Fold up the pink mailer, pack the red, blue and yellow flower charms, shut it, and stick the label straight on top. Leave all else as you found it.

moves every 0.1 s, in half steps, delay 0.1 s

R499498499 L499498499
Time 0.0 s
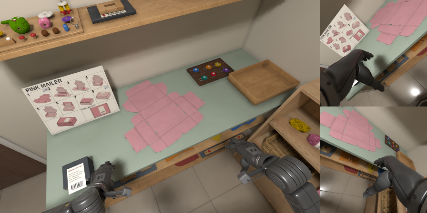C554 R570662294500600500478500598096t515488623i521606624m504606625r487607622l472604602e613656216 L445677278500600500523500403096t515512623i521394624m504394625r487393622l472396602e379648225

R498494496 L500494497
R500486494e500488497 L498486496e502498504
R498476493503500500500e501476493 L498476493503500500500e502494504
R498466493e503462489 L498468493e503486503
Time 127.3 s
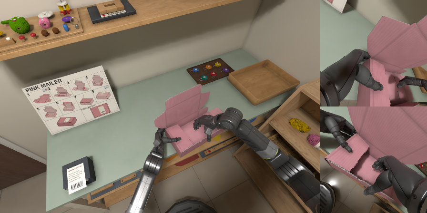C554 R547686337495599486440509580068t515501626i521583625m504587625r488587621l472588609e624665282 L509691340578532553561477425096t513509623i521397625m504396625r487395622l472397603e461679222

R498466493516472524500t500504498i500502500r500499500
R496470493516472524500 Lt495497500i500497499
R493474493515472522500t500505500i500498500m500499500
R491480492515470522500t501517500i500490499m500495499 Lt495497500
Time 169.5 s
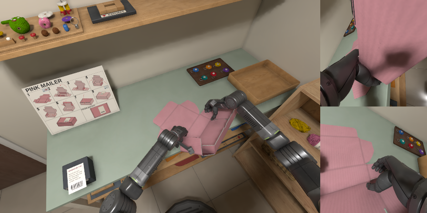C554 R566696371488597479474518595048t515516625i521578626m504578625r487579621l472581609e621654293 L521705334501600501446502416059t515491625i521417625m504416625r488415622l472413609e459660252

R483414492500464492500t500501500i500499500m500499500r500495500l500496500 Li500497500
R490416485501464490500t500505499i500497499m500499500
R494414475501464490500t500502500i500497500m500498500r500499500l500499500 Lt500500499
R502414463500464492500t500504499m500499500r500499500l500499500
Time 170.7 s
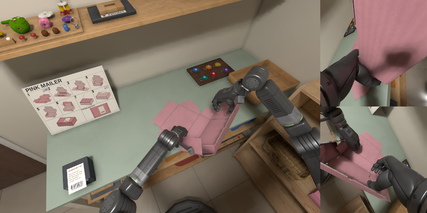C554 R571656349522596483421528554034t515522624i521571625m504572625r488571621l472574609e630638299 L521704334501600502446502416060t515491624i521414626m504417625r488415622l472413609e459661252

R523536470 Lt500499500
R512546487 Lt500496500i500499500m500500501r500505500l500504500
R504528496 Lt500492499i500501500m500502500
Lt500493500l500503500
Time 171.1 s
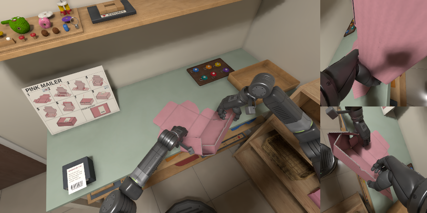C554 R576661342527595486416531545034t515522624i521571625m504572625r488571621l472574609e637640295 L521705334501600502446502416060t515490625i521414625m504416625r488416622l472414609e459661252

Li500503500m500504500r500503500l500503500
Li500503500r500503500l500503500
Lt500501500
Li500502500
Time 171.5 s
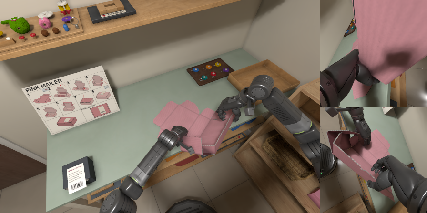C554 R576662342527595485416531545034t515522624i521571625m504572625r488571621l472574609e637640295 L521705334501600502446502416052t515483624i521414625m504418625r488421622l472419609e459661252

Lt500502500i500501500
R496496496 Lt500502500
Lm500502500
hold
Lt500501500
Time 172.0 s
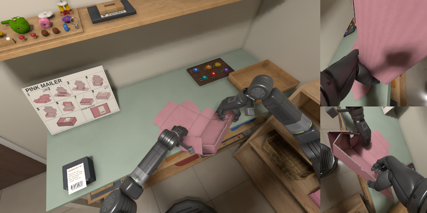C554 R576662342527595485416531545034t515522624i521571625m504572625r488571621l472574609e637640295 L521705334501600501446502416055t515486624i521414625m504418625r488422622l472420609e459660252

hold
R500500497t500503500i500498500m500498500r500498500l500497500
R501510496t500505500i500496500m500495500r500496500l500495500
R504520493t500505500i500496500r500496500l500495500 Lm500502501
R504524493t500505500i500496500m500495500r500496500l500495500
R505522494t500505500i500496500m500495500r500496500l500495500
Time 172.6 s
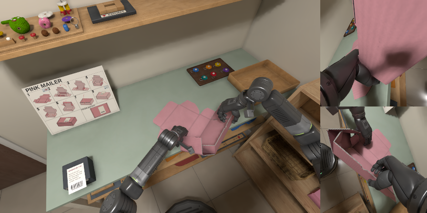C554 R576665341527595485416531545025t515527624i521567625m504567625r488567621l472569609e638641294 L521705334501600501446502416055t515487624i521414625m504418625r488422622l472420609e459660252

R504518496t500504500i500496500m500495500r500496500l500495500
R501512496t500504500i500496500m500495500r500496500l500495500
Rt499504500i500496500m500495500r500496500l500494500
Rt499505500i500496500m500495500r500496500l500494500
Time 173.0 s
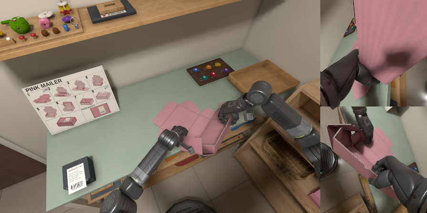C554 R577669341527595485416531545014t516532625i521562625m504561625r488562621l472563609e639642292 L521705334501600502446502416055t515487624i521415625m504418625r488422622l472420609e459660252

Rt500505500i500495500m500495500r500496500l500494500
Rt500505500i500495500m500495500r500496500l500494500
Rt500505500i500495500m500495500r500496500l500495500
Rt500500499i500495500m500495500r500496500
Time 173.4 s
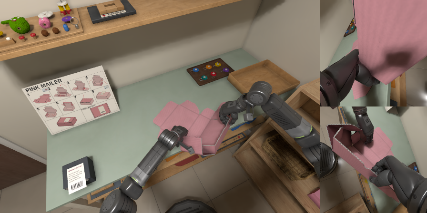C554 R577669341527595485416531545002t515538625i521556625m504554625r488557621l472554609e639643292 L521705334501600502446502416055t515487624i521415625m504418625r488422622l472420609e459660252

Rt500499499i500495500r500496500
Rt501510497i500496498m500498499r500493500l500498500
Rt503527490i499490495m501496497l500498500
Rt505539480i498483491m501492495
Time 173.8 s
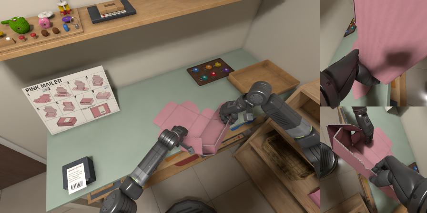C554 R577669341527595485416531545000t515539624i521554625m504552625r487551622l472552610e639643292 L521705334501600502446502416055t515487624i521415625m504418625r488422622l472420609e459660252

Rt505540477i498479489m501489493r501495497
Rt504538478r501493497
hold
Ri496478489
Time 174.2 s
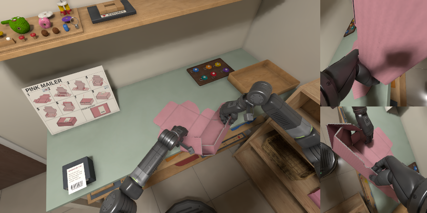C554 R577669341527595485416531545000t517542624i523554625m504552625r487550622l472551609e639643292 L521705334501600502446502416055t515487624i521415625m504418625r488422622l472420609e459660252

R499498499m501489494r502493497 L493506496t500501500i500499500
R499498499500500500500 L473490508t500506501i500495501m500496501r500494501l500495500
L452472521t500516501i500487501m500486501r500484501l500484498
L437452531499496499500t500521499i500486500m500479500r500480500l500481496
L436444527498494496500t500516498m500483499r500483499
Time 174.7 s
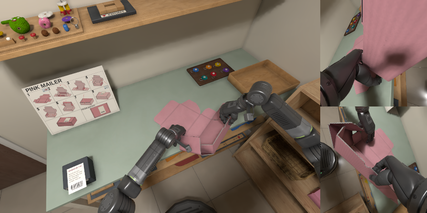C554 R577669341527595485416531544000t517542624i520555625m505552625r488548622l472551609e639643292 L515701337501600500446501416076t515498626i521405626m504409626r488411623l472408608e456657254

L422440506498488487500i500493499r500488499l500492496
L409438486498482482500r500493499
Rt502536478i499477488 L401442467499476477500e425488445
R498498496501502501500 L404448462498474476500
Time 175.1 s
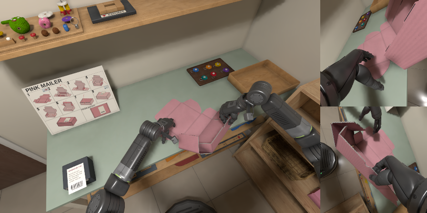C554 R577669341527595485416531544000t517542624i520555625m505552625r488548622l472551609e639643292 L502691339508600500453503412096t515510624i521397625m504396625r487396622l472398603e448654250

R500504489504506507500 L413458464496474475500
R501514482507512510500 L424468467496472472500
R501524473510516512500 L435476469496472472500
R499532466509518514500 L443480473496472472500
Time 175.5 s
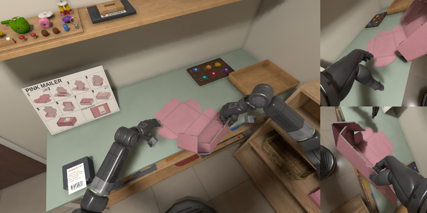C554 R577671338521597487417525550000t517543624i521555625m505552625r488548621l472551609e644645286 L483682331528596502474509404096t515510623i521396625m504396625r487395621l472397603e433653234

R492534465509518514500t501536479 L453488483498472473500
R488534469509516514500 L462496494498472473500
R484534471510516512500 L467504499496472472500
R484534471510516512500 L470506505496470472500
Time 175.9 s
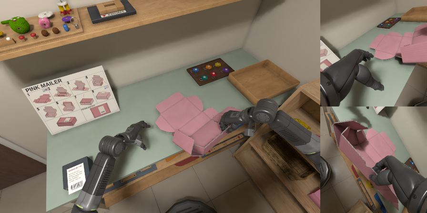C554 R575677333511599491421514559000t517543624i521555625m505552625r488547621l472551609e649648279 L475680329543590507493511401096t515510623i521396625m504396625r487395621l472397603e431654228

R481534471509516511500 L476510505496470472500
R478536468509516511500 L482514505498472473500
R469540468512518511500t500536479i499475487r500498499 L489520509498472473500
R464544468513522512500 L498522514498472473500
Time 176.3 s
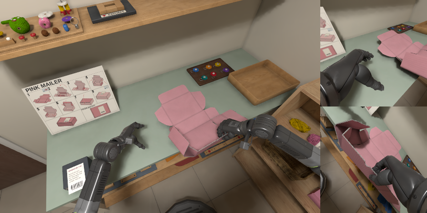C554 R571684327502600497427503569000t517542624i520556626m505551624r488546620l472551609e652652271 L471681330558580515515507401096t515510623i521396625m504396625r487395621l472397603e432658223

R455542472513522512500 L503524520498472473500
R448540473512522511500 L508524521499474475500
R446530479510522507500r501500500 L506518517498482482500
R447522483506520503500 L505512513498488490500
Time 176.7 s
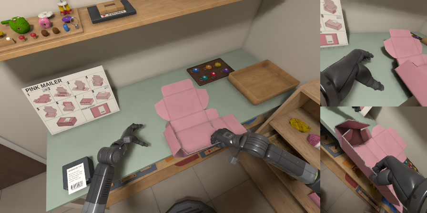C554 R562692322494600507439491578000t517542624i520556625m505551624r488545620l472551609e647663262 L471686334568568526534501406096t515510623i521396625m504396625r487395621l472397603e437663221

R446514487504520501500 L500504508500492494500
R447510492501518501500t499536479m500491495r500498499 L500504506
R466504495501512501500 L500500503500498497500
R486502498
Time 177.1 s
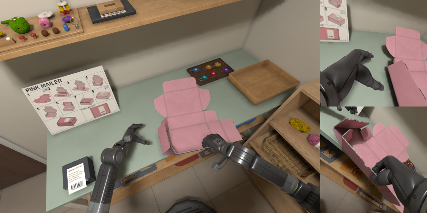C554 R550696320493599512452486586000t517542624i520555625m505551624r488546620l472551609e632674259 L472688337570564530540499408096t515510623i521396625m504396625r487395621l472397603e439665222

hold
hold
R500502503499490501500 L500500500
R499502504499480501500
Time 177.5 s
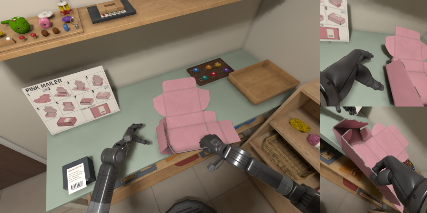C554 R549696319493599513453485587000t517542624i520555625m506552624r488546620l472551609e632674259 L472687337571564530541498409096t515510623i521396625m504396625r487395621l472397603e439666222

R499502507500476500500
R497500509499476499500t498536479i499475487r500501500
hold
Rr500499500
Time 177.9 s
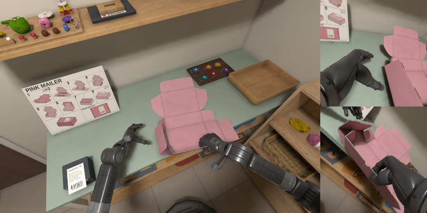C554 R548696321491599512441486580000t517542624i520556626m506551624r488545620l472551609e635671262 L472688337571564530541498409096t515510623i521396625m504396625r487395621l472397603e439666222

hold
R501502499500498500500
Rr500501500
hold
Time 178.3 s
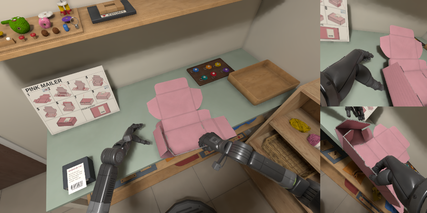C554 R548696321491599511439486578000t517542624i521556626m506551624r488545620l472551609e636671263 L472688337571564530541498409096t515510623i521396625m504396625r487395621l472397603e439666222

R500500500497500500500t497519492i499487495m499495498
R499500501496502499500t500499500i500499500m500499500r500499500
R499498501493502499500i500501500m500501500r499500500l500501500
R497498503491504497500t500499500i501502500m501502500r500501500l500502500
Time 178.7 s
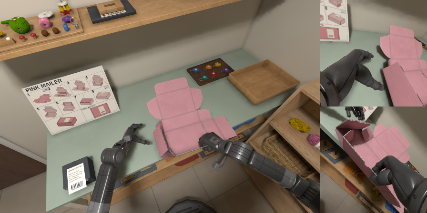C554 R548696321491599510440487579000t517541624i520556626m505551624r488546620l472551609e636671263 L472688337571564530541498409096t515510623i521396625m504396625r487395621l472397603e439666222

R496498504493504499500t500500499i500503500m501503500r500503500l500503500
R497498503494504497500t499499499i500503500m501504500r500503500l500504500
R499498501494504497500t499491499i500508499m500510500r500514501l499511500
R496496502494506497500t498483500i500512500m500509500r500519502l499515500
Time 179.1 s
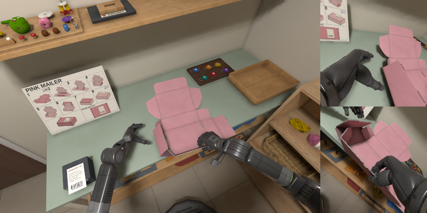C554 R548696321493600505441492581004t517538624i521559626m506554624r488548620l472554609e633671265 L472688337571564530541498409096t515510623i521396625m504396625r487395621l472397603e439666222

R496496502493506499500t498482500i500516500m500517501r500521501l499518500
R499498501493504499500t499483500i500517500m498519501r500519500l500516500
R500498503494504497500t500484501i500517500m498520501r500519500l500519500
R497498503494504497500t500483501i500517500m498519500r500516501l501516499
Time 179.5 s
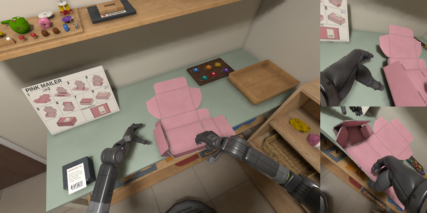C554 R547696322494600501444496583040t515519624i521576626m506573625r488572621l471574610e631671267 L472688337571564530541498409096t515510623i521396625m504396625r487395621l472397603e439666222

R497498503494504497500t500482500i500516500m499518500r500518500l501515497
R499500501491504497500t500483500i500514500m500517500r500518500l501512496
R499500501493506499500m500510500l500510496
R500498503494506497500l500506497
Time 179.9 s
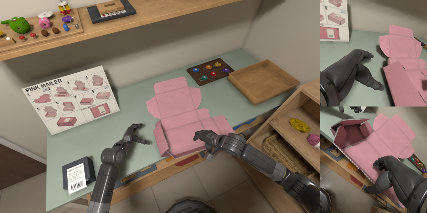C554 R547696322496600496447501585086t515497625i521599626m504597626r488595622l472595607e628672269 L472688337571564530541498409096t515510623i521396625m504396625r487395621l472397603e439666222

R500498503494504497500
R499500501494504497500
R499500501493504499500
R499500501493504499500
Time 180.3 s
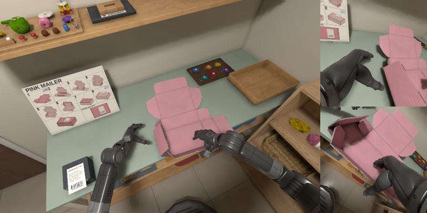C554 R546696323498600491450506587094t515492624i521602626m504601626r488601622l473599605e625672271 L472688337571564530541498409096t515510623i521396625m504396625r487395621l472397603e439666222

R499500504494504497500
R500500503494506497500
R500500503494506497500
R500500503493504499500
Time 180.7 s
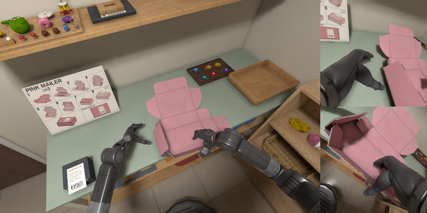C554 R546697323499599487453511588094t515492624i521602626m504601626r488601622l473599605e623672272 L472688337571564530541498409096t515510623i521396625m504396625r487395621l472397603e439666222

R500500503493504499500
R500500503494504497500
R499500501494504497500 L500500506500502500500
R500502503494504497500 L496506518501508499500
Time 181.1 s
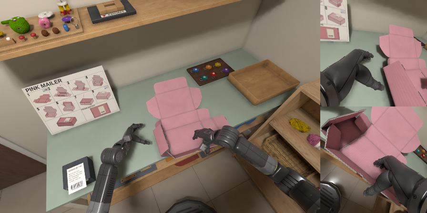C554 R546697324500599483456515588094t515492624i521602626m504601626r488601622l473599605e621672273 L472688337571564530541498409096t515510623i521396625m504396625r487395621l472397603e439666222

R500502503493506499500 L492510529501514499500
R500502506493506499500 L491512533501516499500
R500504506494504497500 L494514533501516499500
R500504506494504497500 L494516533503516497500
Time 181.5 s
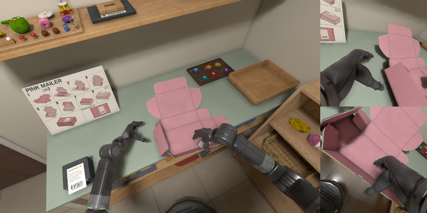C554 R546698325501597477460521589094t515492624i521602626m504601626r488601622l473599605e619671275 L470690343574563524532498405096t515510623i521396625m504396625r487395621l472397603e441663231

R500502506494504497500 L498516531503516497500
R500502506493504499500 L502516530501516499500
R502504504490506496500 L509518528503514500500
R506508503486510495500 L515518525503514500500
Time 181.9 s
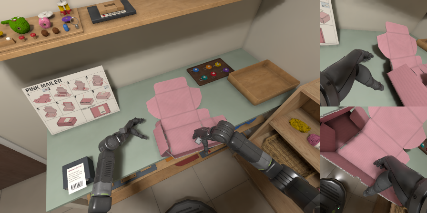C554 R546699326501596474462525589095t515492624i521602626m504601626r488601622l473599605e617671276 L470694348577561516522499402096t515510623i521396625m504396625r487395621l472397603e445662239

R507510501483514495500 L520516522501512499500
R506508500483512495500t499501501 L523514522501512499500
R507508498487508493500t499502501 L520512516501508499500
L512506508
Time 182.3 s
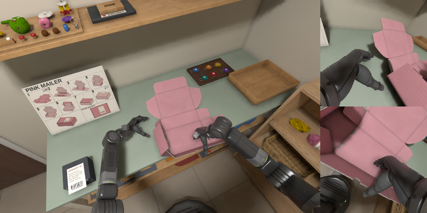C554 R546699327502593463471536589096t515490624i521602626m505601625r488601622l473599605e613670279 L474698353580560509511500401096t515510623i521396625m504396625r487395621l472397603e452658250

R507510496494502497500t500504501m498500501
Rt500506502m497498501r500496500l500499501
Rt500507502i500498501m498497501
Rt500508502i500497501m498496501r500495500l500498501
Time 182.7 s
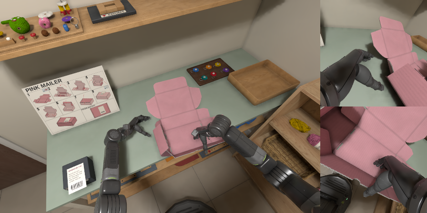C554 R546699327502592462472537588096t515491624i521602626m506601625r488599622l473598605e613670279 L475698354580560509511500401096t515510623i521396625m504396625r487395621l472397603e453658251

L503498503500502500500
L515500517500510500500
R504510496 L529500527504518498500
L538498527511520497500
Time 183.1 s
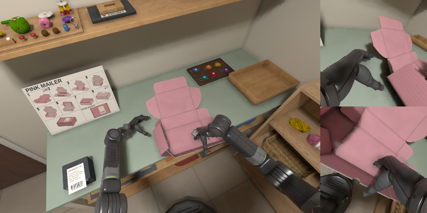C554 R547699326502592461472538588092t515493624i521599626m505599625r488596622l473597606e613670279 L476699355580560507508500400096t515510623i521396625m504396625r487395621l472397603e454656253

Rt500505501 L534496513518516498500
Rt500505501i500501499 L527490498525508496500
Rt499504501 L518486484530502498500
Rt499502500i500503499m499500500 L515482476534500496500
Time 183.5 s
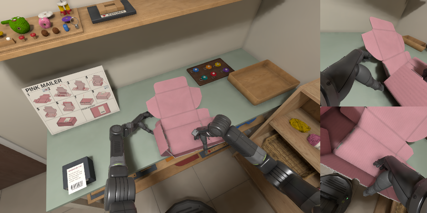C554 R547699327502592461472538588091t516493624i521598627m505598625r488596622l473597606e613670279 L482698358582557505498512401096t515510623i521396625m504396625r487395621l472397603e461651262

L515478473537498496500
Rt500501501m499501501 L520482470531502493500
Ri500504499m499501501 L526488464518508492500
Ri500504499 L532494464498510493500t501501500
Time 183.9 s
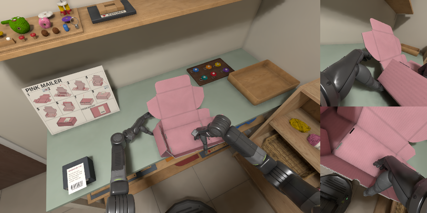C554 R547700327502592462472537588090t515492624i521598627m505597624r488596622l473597606e613670279 L485695354583552518498535406096t514510623i521395625m504396625r487395621l472397603e461663250

Rt500501501 L530500468479508494500e484510476
Rt500501500 L528502474467504494500t502500500i501501500
L525502480462502494500
Rt500505502 L526502481460500495500
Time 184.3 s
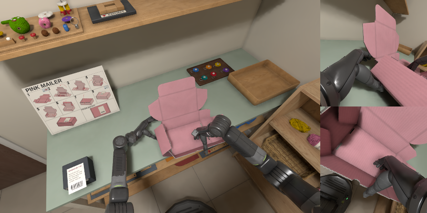C554 R547699327502592462472537588095t515489623i521601626m505597625r488596622l473597606e613670279 L491694347586550508495525403096t514511623i521395624m504396625r487395621l472397603e458666245

Rt500505502 L529500484460498495500t502500500
Rt500503501 L524500487469498495500
L515498493483498498500t503500500i500502501
Li500504501
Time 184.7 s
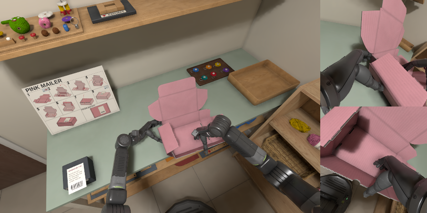C554 R547699327502592462472537588093t514490624i521600626m505597625r488596622l473597606e613670279 L495695343588547497496499400096t514510623i521395624m504396625r487395621l472397603e456665244

Li500506501
Lt504500500i500507502
Lt504499500i500507502
Lt505497500i500507502
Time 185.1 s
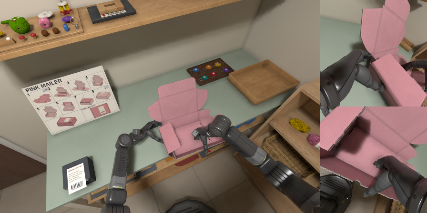C554 R547699327502592462472537588092t514491624i521600626m505597625r488596622l473597606e613670279 L496695343588547496497497400096t514511623i521398625m504396625r487395621l472397603e455665244

Lt504496501i501507502
Lt504497501i501507501
Lt504497501i500506501
Lt503497501i500505501
